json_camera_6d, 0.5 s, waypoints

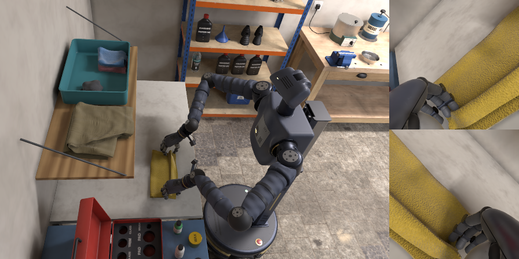R -138 131 1744, -14 67 73, -95 12 -29, 35, tips 15 23 124, 21 74 125, 4 71 125, -13 71 121, -28 73 109. L -113 323 1573, -13 67 73, 99 13 5, 39, tips 15 -22 124, 20 -77 124, 5 -74 124, -13 -71 122, -28 -73 109. Base. Camera 2204, 13 -67 -73
{"right": {"position": [-0.138, 0.131, 1.744], "rotation": [0.280, 0.733, -0.620, -0.950, 0.119, -0.288], "gripper": 0.035, "thumb": [0.015, 0.023, 0.124], "index": [0.021, 0.074, 0.125], "middle": [0.004, 0.071, 0.125], "ring": [-0.013, 0.071, 0.121], "little": [-0.028, 0.073, 0.109]}, "left": {"position": [-0.113, 0.323, 1.573], "rotation": [0.067, -0.732, 0.678, 0.990, 0.134, 0.047], "gripper": 0.039, "thumb": [0.015, -0.022, 0.124], "index": [0.020, -0.077, 0.124], "middle": [0.005, -0.074, 0.124], "ring": [-0.013, -0.071, 0.122], "little": [-0.028, -0.073, 0.109]}, "base": [0.000, 0.000, 0.000]}

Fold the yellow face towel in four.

{"right": {"position": [-0.133, 0.130, 1.746], "rotation": [0.280, 0.733, -0.619, -0.950, 0.120, -0.288], "gripper": 0.031, "thumb": [0.015, 0.024, 0.124], "index": [0.021, 0.070, 0.126], "middle": [0.004, 0.070, 0.125], "ring": [-0.013, 0.071, 0.121], "little": [-0.028, 0.073, 0.110]}, "left": {"position": [-0.108, 0.324, 1.574], "rotation": [0.066, -0.732, 0.679, 0.989, 0.138, 0.053], "gripper": 0.035, "thumb": [0.015, -0.022, 0.124], "index": [0.020, -0.071, 0.125], "middle": [0.004, -0.075, 0.125], "ring": [-0.013, -0.071, 0.122], "little": [-0.027, -0.073, 0.109]}, "base": [0.000, 0.000, 0.000]}
